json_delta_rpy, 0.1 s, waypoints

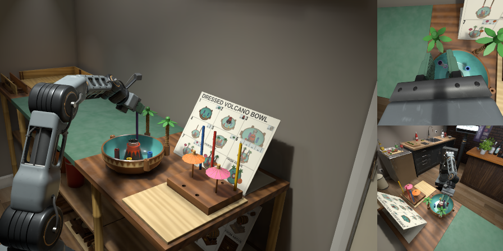R 667 139 228, 78 -11 -61, -13 -99 0, 29. Base. Camera -345 -635 668, 82 43 -37, 49 -87 6

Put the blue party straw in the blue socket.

{"arm": {"position": {"x": -11.9, "y": 3.7, "z": 16.9}, "rotation": {"roll": -0.4, "pitch": -0.3, "yaw": 0.0}}, "base": {"forward": 0.5, "left": 0.0, "turn_left": -0.1}}
